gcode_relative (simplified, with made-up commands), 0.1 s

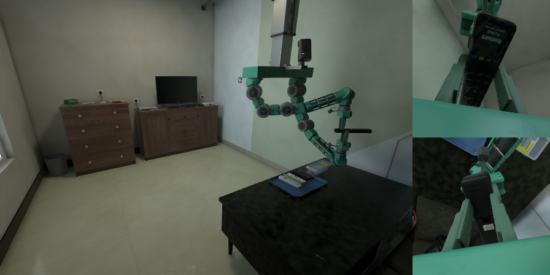R 448 199 926, 5 5 -100, -71 71 0, 30. L 468 220 924, 0 0 100, 71 -71 0, 43. Base. Camera 1189 -1225 1279, -86 41 -31, 43 90 0

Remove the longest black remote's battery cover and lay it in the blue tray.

T1 G91 G1 X-0.2 Y-0.5 Z2.7 A0.0 B0.0 C0.0 S24.2
T2 G91 G1 X0.0 Y0.0 Z0.0 A0.0 B0.0 C0.0 S19.7
